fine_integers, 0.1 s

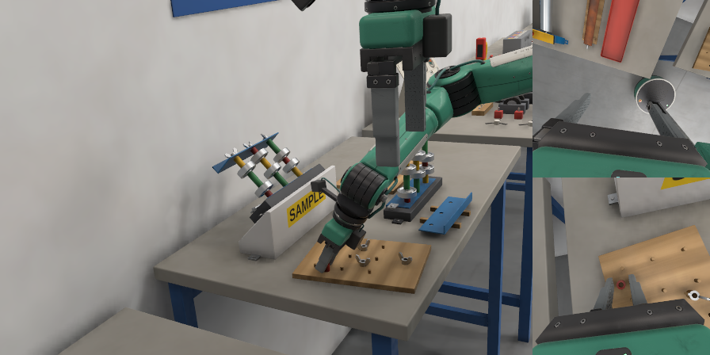R 674 104 31, 46 -5 -89, -12 -99 -1, 28. L 392 580 453, 0 0 -100, 0 -100 0, 110. Base. Camera 264 1134 611, 43 -84 -32, -90 -43 -10
67404,10445,3106,30238,-1821,7458,2802,39193,57982,45282,31402,-2,-22,11000,0,0,0

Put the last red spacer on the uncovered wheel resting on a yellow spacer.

67410,10462,3115,30241,-1821,7452,2,39198,57980,45278,31411,-3,-8,11000,3,-1,-1
